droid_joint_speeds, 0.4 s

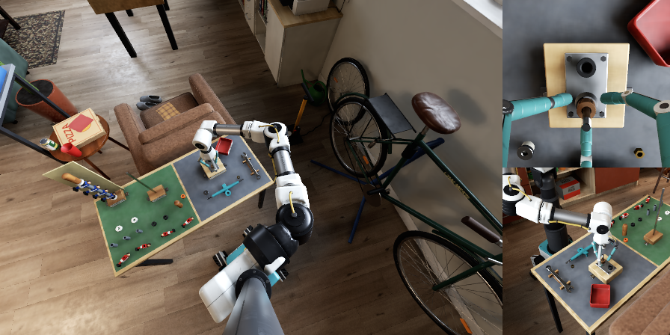R joints 74 39 -92 75 -100 75 -15, 585 -185 71, 0 0 -100, -61 -79 0, 43, tips 0 -28 199, 24 14 200, -24 14 199. Torso joints 403. Camera 37 -46 1166, 32 -26 -91, -63 -78 0

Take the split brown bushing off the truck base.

[0.00, 0.00, 0.00, 0.00, 0.00, 0.00, 0.00, 0.82, 0.000, 0.013, 0.000, -0.014, -0.009, -0.001, 0.010, -0.005, -0.001, 0.000]
